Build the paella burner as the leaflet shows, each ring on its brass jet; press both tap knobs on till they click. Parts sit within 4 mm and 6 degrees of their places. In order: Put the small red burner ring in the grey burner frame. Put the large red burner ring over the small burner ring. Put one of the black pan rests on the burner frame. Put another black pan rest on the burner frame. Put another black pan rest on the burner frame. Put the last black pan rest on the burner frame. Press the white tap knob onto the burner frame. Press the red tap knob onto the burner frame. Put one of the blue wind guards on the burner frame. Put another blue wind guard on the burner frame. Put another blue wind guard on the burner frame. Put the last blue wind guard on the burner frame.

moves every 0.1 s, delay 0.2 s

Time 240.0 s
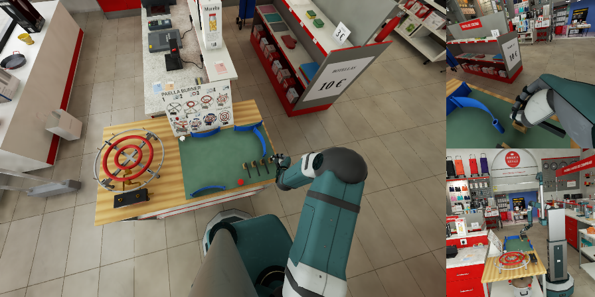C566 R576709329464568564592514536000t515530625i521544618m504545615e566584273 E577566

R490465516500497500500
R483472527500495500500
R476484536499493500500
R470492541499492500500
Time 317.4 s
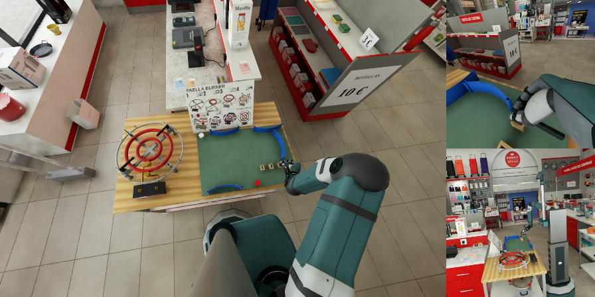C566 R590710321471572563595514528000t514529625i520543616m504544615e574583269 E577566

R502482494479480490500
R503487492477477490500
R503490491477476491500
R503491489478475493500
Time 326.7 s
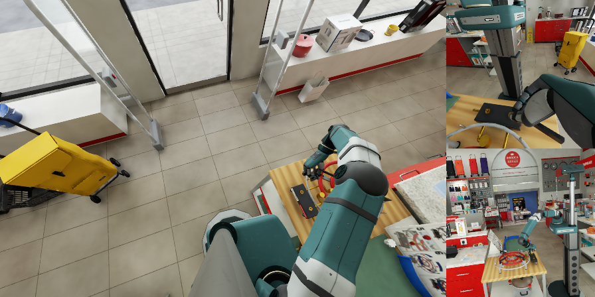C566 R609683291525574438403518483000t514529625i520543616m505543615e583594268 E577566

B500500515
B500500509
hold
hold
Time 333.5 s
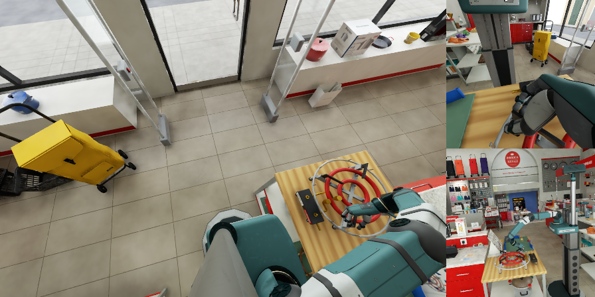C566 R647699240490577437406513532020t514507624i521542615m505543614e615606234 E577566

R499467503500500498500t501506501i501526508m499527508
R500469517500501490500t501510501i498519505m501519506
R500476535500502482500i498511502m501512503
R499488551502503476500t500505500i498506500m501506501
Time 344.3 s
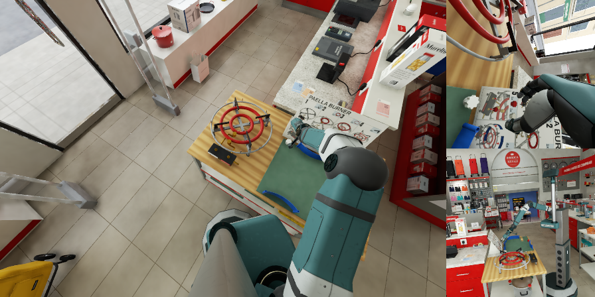C566 R607686361555582515473500596052t515513625i521580625m504580625e567577270 E577566

R498532498
R498537498
R498540498
R498538498
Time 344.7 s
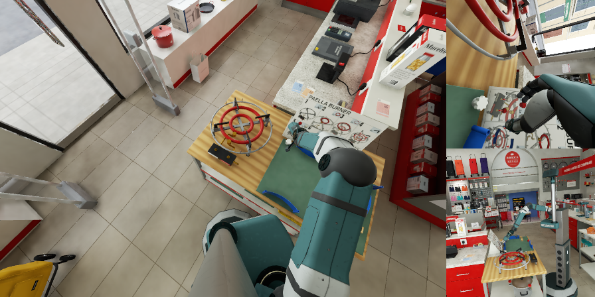C566 R606697360555582515473500596052t515513625i521580625m504580625e567582272 E577566

R497531498
R497522499
R498511499
R499504500
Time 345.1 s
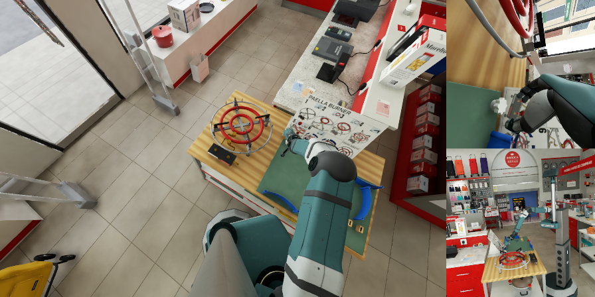C566 R606712359555582515473500596052t515513625i521580625m504580625e568595275 E577566

hold
hold
R500504499500499499500
R499510499
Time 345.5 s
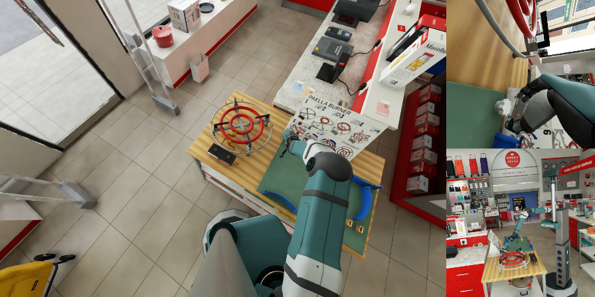C566 R605714360555582515473500596052t515513625i521580625m504580625e569598276 E577566

R500516500
R500517500
R500513499
R500507500
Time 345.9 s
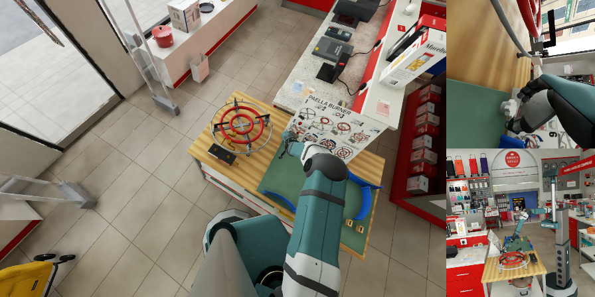C566 R605720359555582516472500596052t515513625i521580625m504580625e569603277 E577566

hold
hold
hold
Rt500505500i500495500m500495500
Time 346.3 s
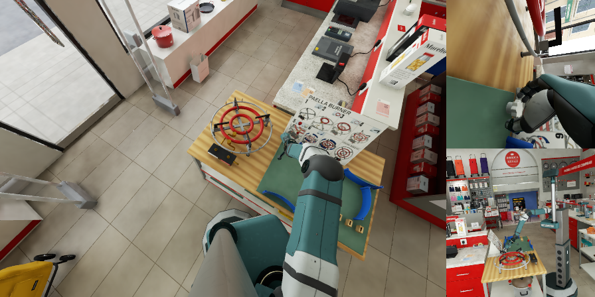C566 R605722360555582516472500596052t515513625i521580625m504580625e569605277 E577566

hold
Rt500505500i500495500m500495500
Rt500505500i500495500m500495500
Rt500504500i500496500m500495500
Rt500504500i500496500m500495500
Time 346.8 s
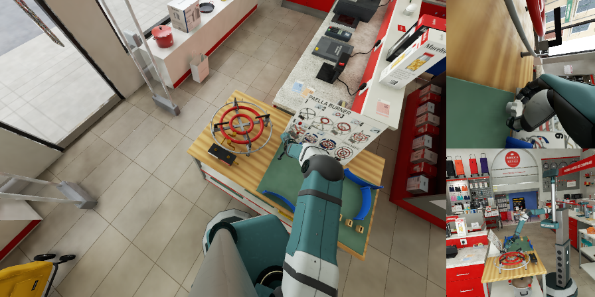C566 R605722360555582516472500596041t515518625i521575625m504575625e569605277 E577566

Rt500505500i500496500m500495500
Rt500505500i500496500m500495500
Rt500500499i500496500m500501500
Rt500506498i500498499m500498499
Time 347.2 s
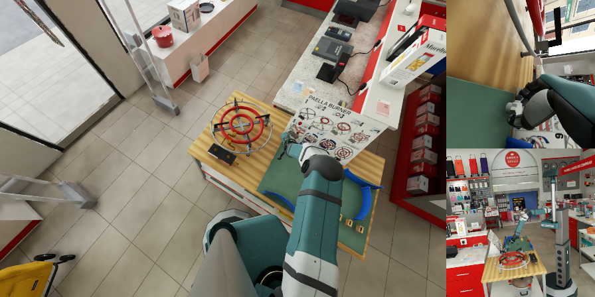C566 R605722360555582516472500596032t515522625i521570625m504569625e569605277 E577566

Rt501517496i499493498m501495498
Rt502525493i499487496m501491497
Rt501519496i499489498m501493498
Rm500492498
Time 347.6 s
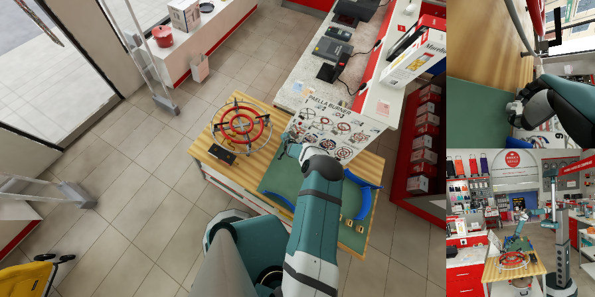C566 R605722360555582516472500596030t516524624i521569625m504569625e569605277 E577566

hold
Ri500489497
hold
R500496500
R500489500
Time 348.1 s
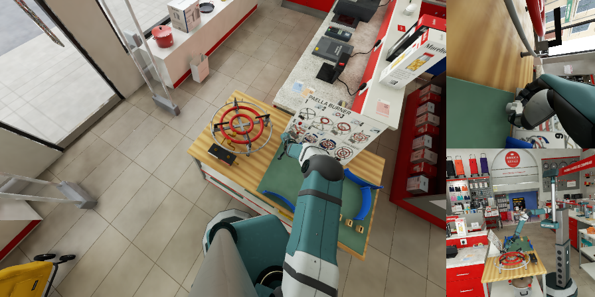C566 R605722360555582516472500596029t515525624i521568625m504569626e569605277 E577566

R500479499
R500468499
R500462500t501519495
R500460500
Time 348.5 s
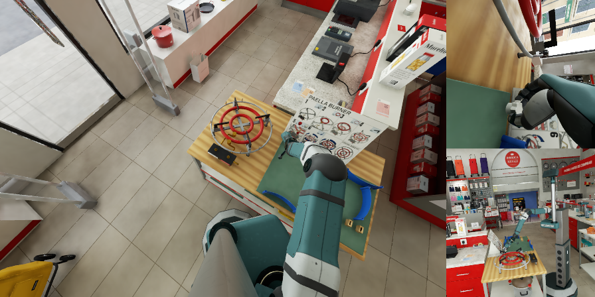C566 R605717360555582516472500596029t515524624i521568625m504569626e569600276 E577566

R501459500t501518495i499490497
R500459499t501519495i499489497
R494460500500499500500t501518495i499490497
R484462503500497500500t501519495i500489497
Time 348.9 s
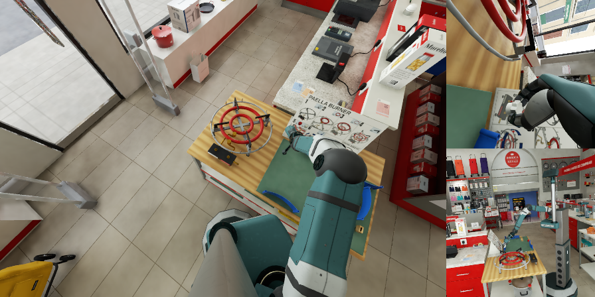C566 R605700360555582516472500596029t515524624i521568625m504569626e567586273 E577566

R471470505500495500500t501518495i500490497
R457482506499493500500
R450492506499491500500
R446498505500491500500
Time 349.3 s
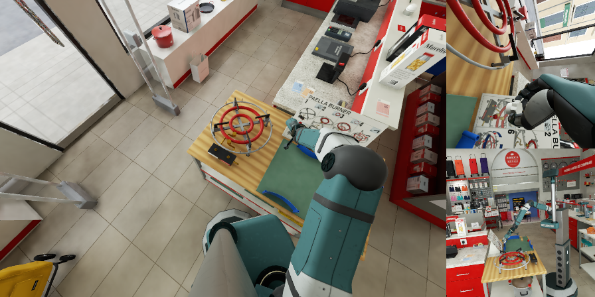C566 R598684361555582519468500595029t515524624i522568625m504569626e562573270 E577566

R445500503500491500500
R445500501500491500500
R445500499500491500500
R445500497500491500500
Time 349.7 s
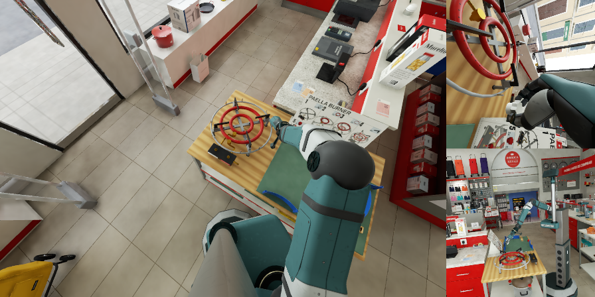C566 R575682363552581526456500590029t515524624i522568625m504569626e552569270 E577566

R444500495500491500500
R444500493500491500500t501519495i499489497m501492497
R444500491500491500500
R445500489500491500500
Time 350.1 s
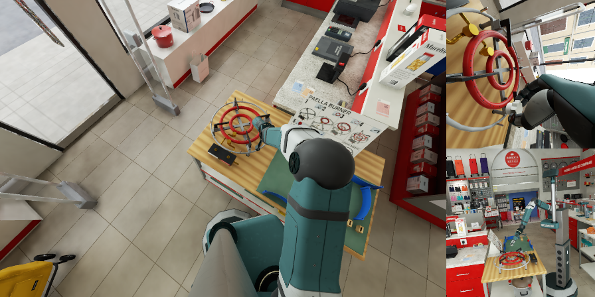C566 R551682362548581533443500582029t515524624i522568625m504569626e542567270 E577566

R446500487500490500500t501518495i499490497
R447500485500490500500
R447500482500491501500
R447500480500491501500t502519495i500489497m500492497
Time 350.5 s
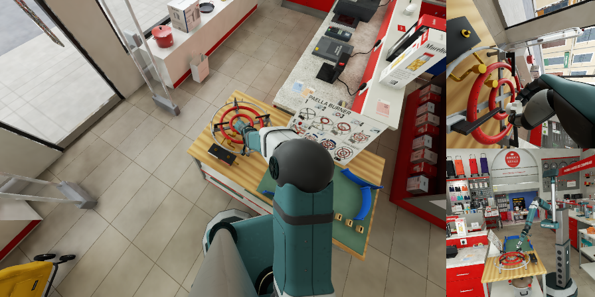C566 R528682358543581540432500573029t515524624i521568625m504569625e532564268 E577566

R448500479500490500500
R449500477500490500500t502522494i499488497m500491497
R453506477499491500500t501520494i499489497m500492497
R459517477499492500500t501518495i499490497m500493497
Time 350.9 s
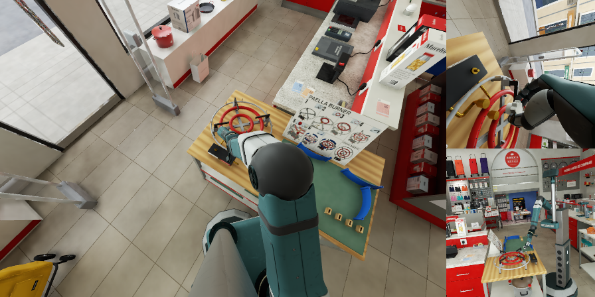C566 R505682350536581545422500563029t516524624i522568625m504569625e522562265 E577566

R471526483500494500500t501521494i499488497m501492497
R485532492t501518495i499490497m501493497
R495531497m501493498
R498524499
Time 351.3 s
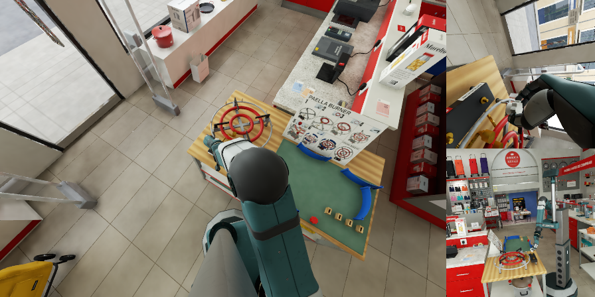C566 R488689342531582549415500553029t516524624i521568625m504569625e513565265 E577566

R499515499
hold
R500501499500500500500
hold
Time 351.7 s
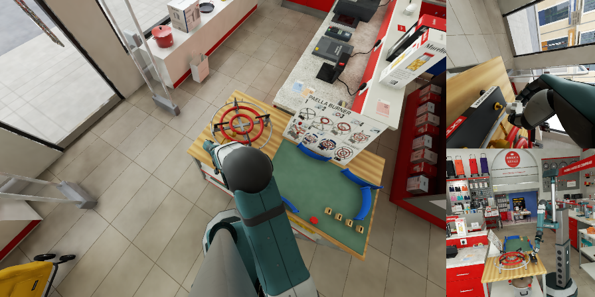C566 R487699341530582549415500552029t516524624i521568625m504569625e511574269 E577566

hold
R499501500499501501500
R499503500497502501500
R500504500497502501500
R500505500
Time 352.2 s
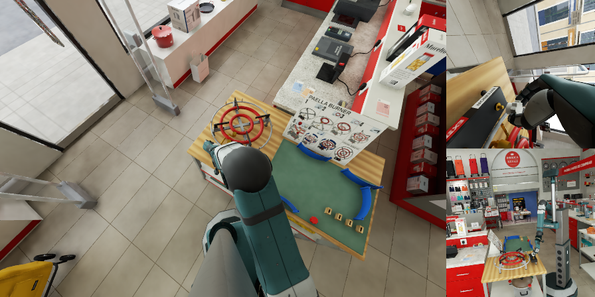C566 R487700341530582549415500553029t516524624i521568625m504569625e510574269 E577566

R500505500
R500505499
R500506499
R500506500
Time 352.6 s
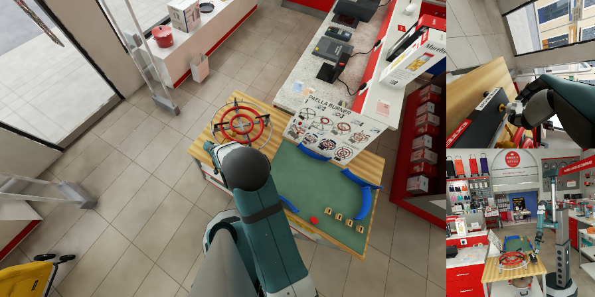C566 R487702341530584546416501554029t516525624i521568625m504569625e510576270 E577566

R500505500
R500505500
R500506500
R500505500
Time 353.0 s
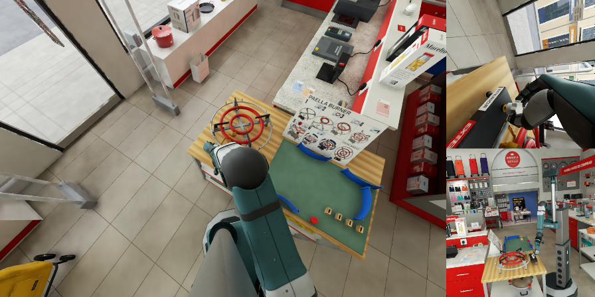C566 R487705341530584546416501554029t516524624i521568625m504569625e510578271 E577566

R500505500t500518495i500490497
R500505500
R500505499t500519495
Rt501522494i500488497m500492497
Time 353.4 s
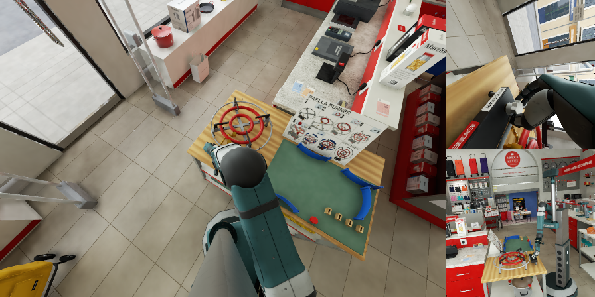C566 R487707341530584546416501554029t515524624i521568625m504569625e510580272 E577566

Rt502525493i500487497m500491497
Rt502526492i499486496m500490497
hold
R500500501500500500500
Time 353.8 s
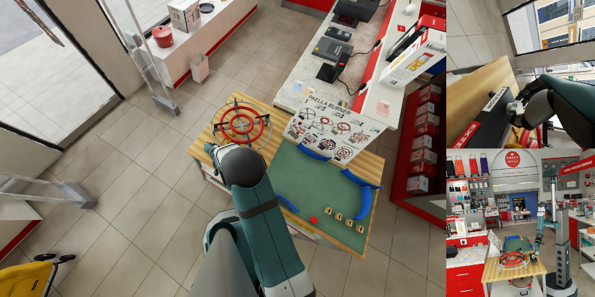C566 R487707341530583546416500554028t515524624i521567625m503568625e510580272 E577566

hold
hold
hold
R500500500
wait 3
Rt502518495i500490497m501493497
Rt500505499i500497499m500498499
Rt500499500i500501500m500501500
Rt500497500i500503500m500503500
Rt500495500i500505500m500505500
Rt500489500i500513500m500512500
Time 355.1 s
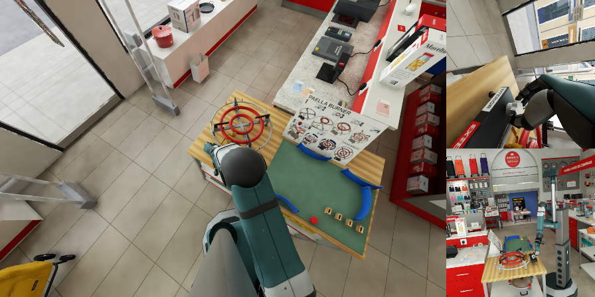C566 R487707341530583546416500554031t515523624i521568625m503569625e510580272 E577566

Rt500491500i500510501m500509500
Rt500495500
hold
Rt500501500
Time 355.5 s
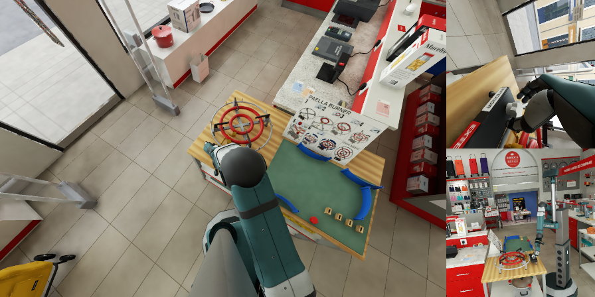C566 R487707341530583546416500554051t515514624i521579625m503580625e510580271 E577566

R500499500
R500496500
R500490499
R500480499
R500472500
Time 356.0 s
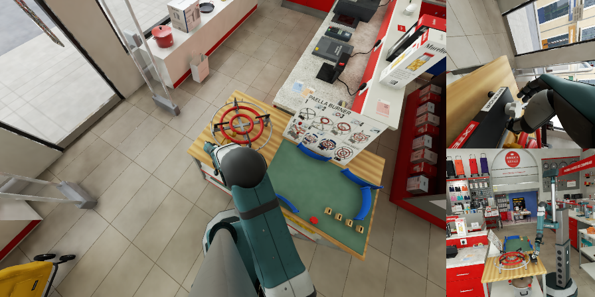C566 R487705341530583546416500554052t515513624i521581626m504581625e510578271 E577566

R500465500
R502461500
R510460501499502500500
R522464501499504500500
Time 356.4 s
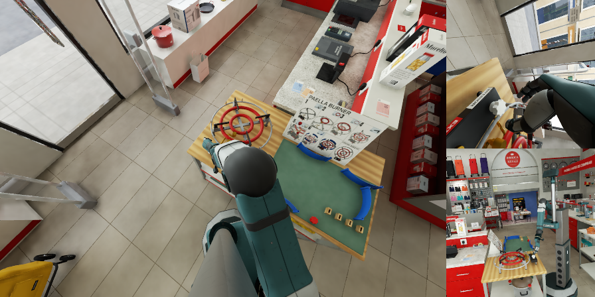C566 R487693341530583546416500554052t515513624i521581626m504581625e511570267 E577566

R540478501500507500500
R554493500500510500500
R562504498500511500500
R566510495500512499500
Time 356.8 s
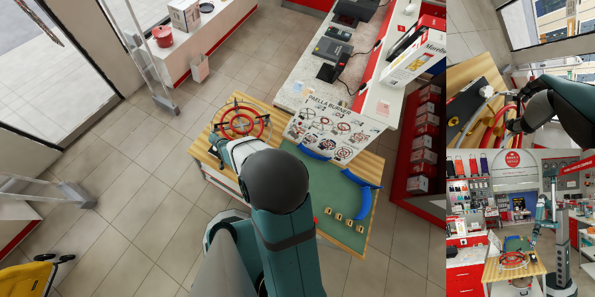C566 R503681341534584543422500562052t515513624i521581626m504581625e521558261 E577566

R567512491500512499500
R566512488500513500500
R565512485500513500500
R564513481500513499500
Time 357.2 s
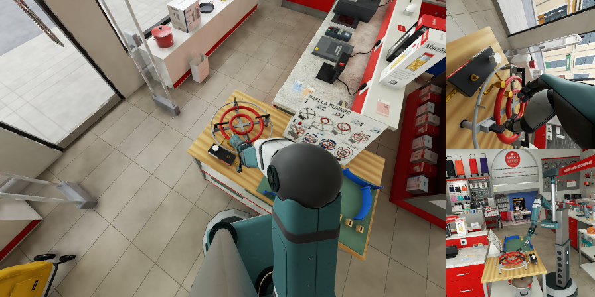C566 R527684337541584537433500574052t515513624i521581626m504581625e529558263 E577566

R564513477500513499500
R563512474500513499500
R560512471500513499500
R559513468500514499500
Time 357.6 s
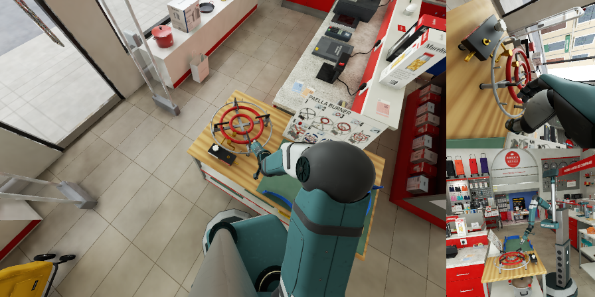C566 R557691327548583527451500587052t515513624i521581626m504581625e546560265 E577566

R557513464500514499500
R555513461500514499500
R552514458500514499500
R549514455500514499500
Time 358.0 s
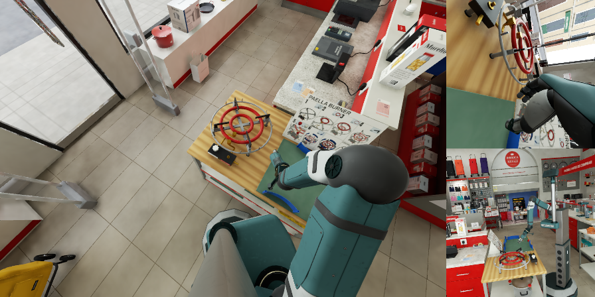C566 R578696314552583518467500594052t515513624i521581626m504581625e557562264 E577566

R546514452500515499500
R544514449500515499500
R540515446500515499500
R536515444500516499500
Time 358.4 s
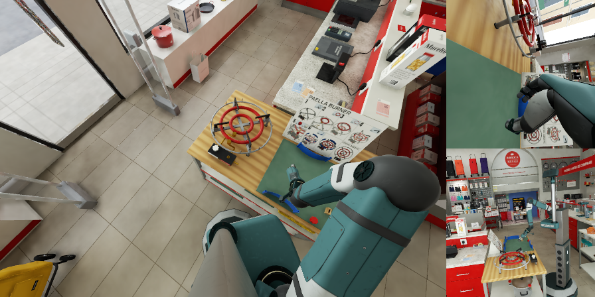C566 R598702294555583506489500599052t515513624i521581626m504581625e572567261 E577566

R532515442500516499500
R528515440499516499500
R523516438499516499500
R519515440500516499500
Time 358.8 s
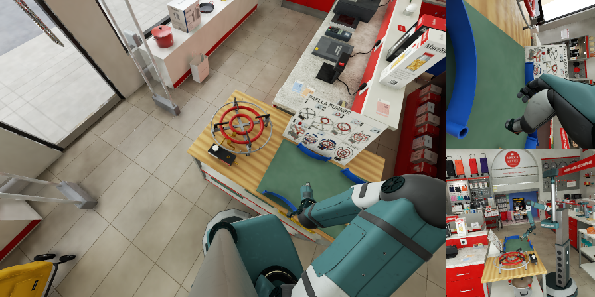C566 R612708269556583493512500599052t515513624i521581626m504581625e589574254 E577566

R513512450500513499500
R507509464499509500500
R504505481499505500500
R502501493
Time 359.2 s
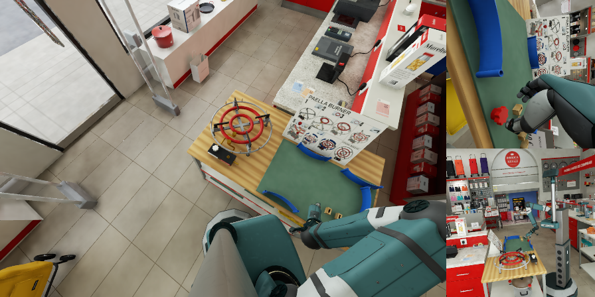C566 R618714245553582480534500594052t515513624i521581626m504581625e605584242 E577566

R501500498
hold
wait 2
R501500500
hold
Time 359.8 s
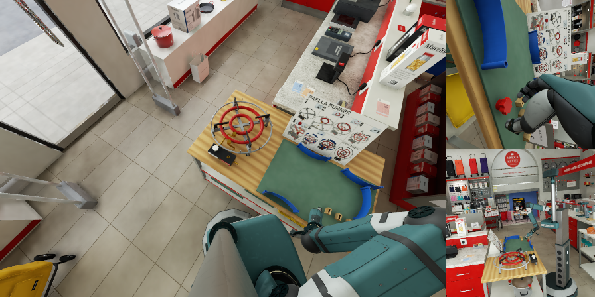C566 R619715243553582479536501593052t515513624i521581626m504581625e607585240 E577566

hold
R500501500
R499504501
R497509502501499499500
R498514501
R499516500
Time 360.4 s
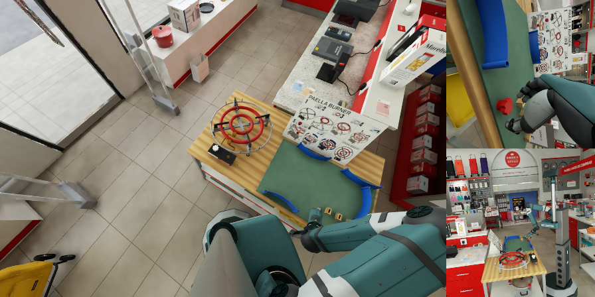C566 R619716244553582480535500594052t515513624i521581626m504581625e607586241 E577566

R500512500
R499507500
hold
R500501500
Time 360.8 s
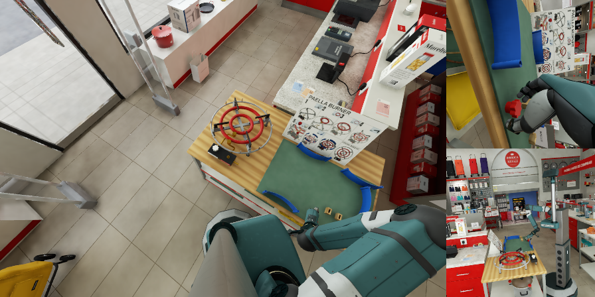C566 R618722244554582480535500594052t515513624i521581626m504581625e608593242 E577566

hold
hold
Rt500505500i500495500m501495500
hold
Rt500505500i500495500m500495500
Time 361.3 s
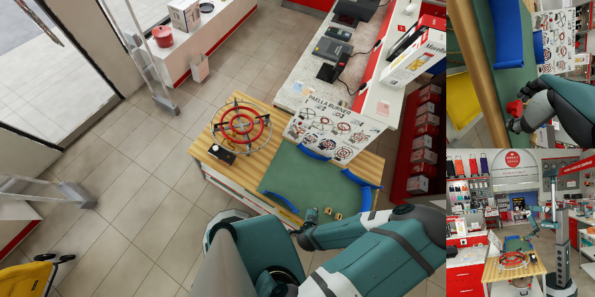C566 R618722244554582480535500594052t515514624i521580626m504581625e608594242 E577566

Rt500504500i500494500m500495500
Rt500504500i500494500m500495500
Rt500504500i500494500m500495500
Rt500504500i500493500m500495500
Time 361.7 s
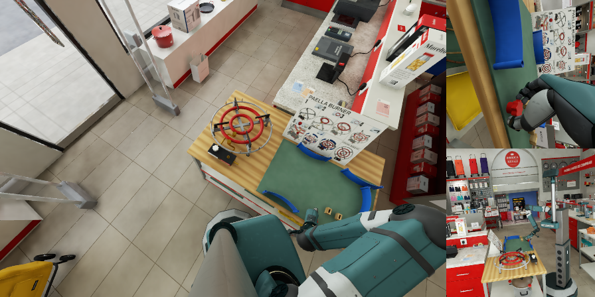C566 R618722244554582480535500594038t515520624i521573626m504574625e608594242 E577566

Rt500504500i500493500m500495500
Rt500501500i500498499m500499500
Rt501511498i499493498m500498499
Rt502522494i499488496m500495498
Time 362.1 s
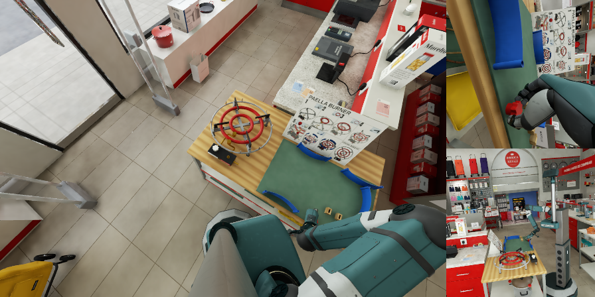C566 R618722244554582480535500594032t515521625i522567626m504569626e608594242 E577566

Rt503528491i499483494m500493497
Rt502526492m500492497
Rt502526492i499481494m500491497
hold
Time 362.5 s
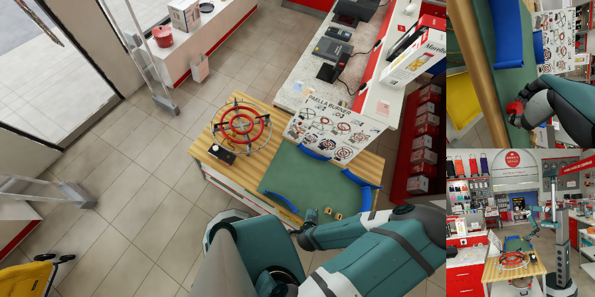C566 R618722244554582480535500594029t515524624i521567625m504569625e608594242 E577566

Rm501491497
hold
R500498500
R500492500
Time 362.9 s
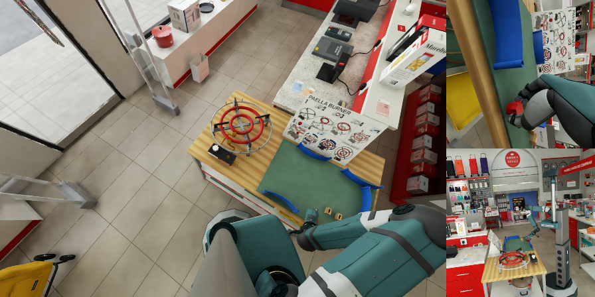C566 R618722244554582480535500594029t515524624i521567625m504568625e608594242 E577566

R499486502
R496481515500496500500
R492479531500491500500
R487483542500487500500
